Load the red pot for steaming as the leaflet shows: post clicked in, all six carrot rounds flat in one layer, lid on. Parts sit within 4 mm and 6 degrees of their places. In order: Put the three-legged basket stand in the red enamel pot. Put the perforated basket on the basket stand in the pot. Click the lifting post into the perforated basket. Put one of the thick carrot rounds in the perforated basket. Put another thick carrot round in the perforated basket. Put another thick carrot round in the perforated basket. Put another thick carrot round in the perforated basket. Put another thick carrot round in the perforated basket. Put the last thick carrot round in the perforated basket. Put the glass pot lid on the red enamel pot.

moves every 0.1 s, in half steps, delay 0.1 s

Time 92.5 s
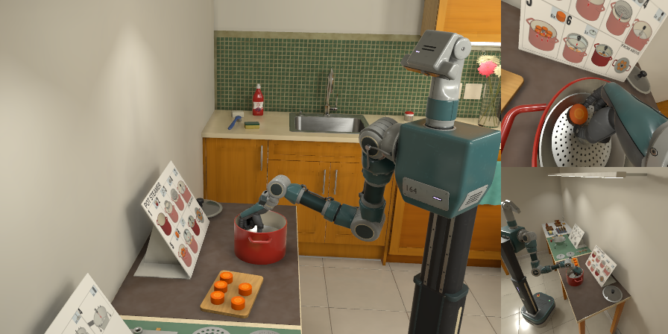C521 R504715647502599484410509544026t515519625i515575625m507545563r490542556l478542551e600684615

Rt500497500i500503500
Rt500497500i500503500
Rt500497500m500499505r500499504l500500502
Rm500498507l501498505
Rt500499500m500498508r500497505l500499503
R500494498m500500506r500499505l501498505
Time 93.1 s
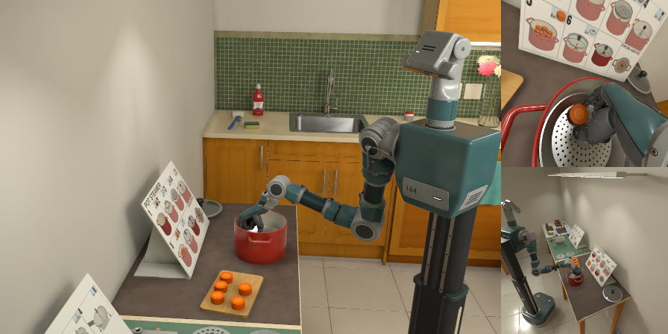C521 R504715647502599484410509544029t515516625i515577625m507543570r490541561l479541555e600684615

R500486498m500501504r500499505l500499504
R502472500i500501500r500501503l501498503
R502456500r500500502l500500502
R501440498m500500501l500500501
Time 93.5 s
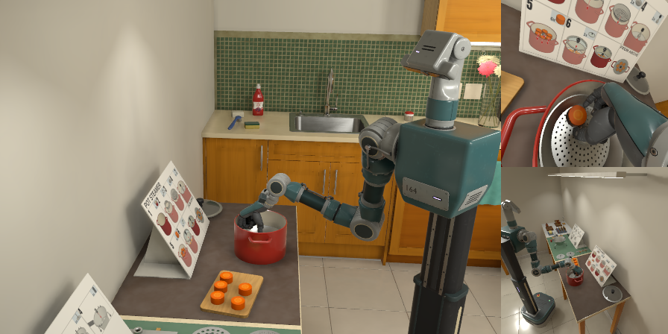C521 R504710647502599484410509544030t515516625i515577625m507544573r490540565l479539559e599683616

R501432498
R501434498
R501442496
R497454486500498500500
